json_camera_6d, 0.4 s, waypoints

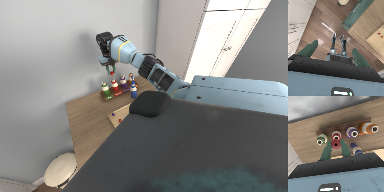R -227 -168 702, -8 66 75, 81 -40 43, 29. L -319 145 60, 0 74 67, 50 -58 65, 110. Base. Head -60 42. Camera 1422, 0 -74 -67
{"right": {"position": [-0.227, -0.168, 0.702], "rotation": [-0.582, -0.636, 0.506, 0.809, -0.396, 0.433], "gripper": 0.029}, "left": {"position": [-0.319, 0.145, 0.060], "rotation": [-0.868, -0.332, 0.370, 0.497, -0.580, 0.646], "gripper": 0.110}, "base": [0.000, 0.000, 0.000], "head": [-1.049, 0.732]}

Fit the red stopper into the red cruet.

{"right": {"position": [-0.227, -0.165, 0.707], "rotation": [-0.581, -0.642, 0.500, 0.810, -0.398, 0.431], "gripper": 0.000}, "left": {"position": [-0.319, 0.144, 0.060], "rotation": [-0.867, -0.333, 0.370, 0.498, -0.580, 0.644], "gripper": 0.110}, "base": [0.000, 0.000, 0.000], "head": [-1.049, 0.732]}
